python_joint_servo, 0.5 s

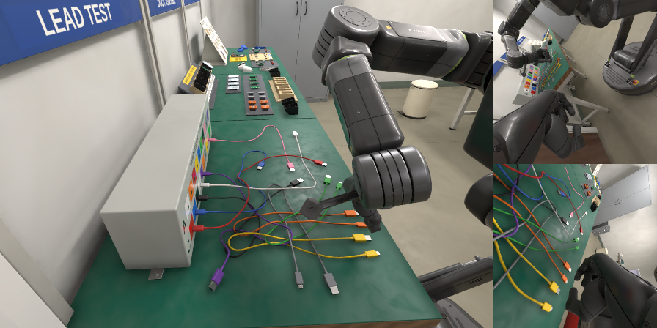R joints 107 -1 -111 91 120 -107 170, 326 -15 54, -41 0 -91, 0 -100 0, 6, tips 18 32 107, 18 62 108, 6 43 74, -10 40 66, -21 39 60. L joints 28 122 -58 108 -18 59 45, 267 477 79, 26 -1 -97, 0 100 -1, 10, tips 18 -29 106, 17 -65 108, 6 -43 74, -10 -41 66, -22 -39 60. Torso joints 220. Base. Camera 572 330 431, -3 -83 -56, -100 5 -2
right.servo_j([1.861, -0.026, -1.943, 1.591, 2.090, -1.875, 2.962])
right.gripper.move(0.006)
right.move_thumb(0.018, 0.032, 0.107)
right.move_index(0.018, 0.062, 0.108)
right.move_middle(0.006, 0.043, 0.074)
right.move_ring(-0.010, 0.040, 0.066)
right.move_little(-0.021, 0.039, 0.060)
left.servo_j([0.492, 2.129, -1.015, 1.880, -0.309, 1.025, 0.779])
left.gripper.move(0.010)
left.move_thumb(0.018, -0.029, 0.106)
left.move_index(0.017, -0.065, 0.108)
left.move_middle(0.006, -0.043, 0.074)
left.move_ring(-0.010, -0.041, 0.066)
left.move_little(-0.022, -0.039, 0.060)
torso.move(0.220)
base.move(0.000, 0.000, 0.000)

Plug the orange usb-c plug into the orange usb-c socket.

right.servo_j([1.874, 0.030, -2.035, 1.642, 2.111, -1.767, 2.980])
right.move_thumb(0.018, 0.031, 0.107)
right.move_middle(0.006, 0.043, 0.075)
left.servo_j([0.490, 2.128, -1.013, 1.881, -0.311, 1.022, 0.780])
left.gripper.move(0.009)
left.move_thumb(0.018, -0.029, 0.107)
left.move_index(0.017, -0.064, 0.107)
left.move_little(-0.021, -0.039, 0.060)
torso.move(0.221)
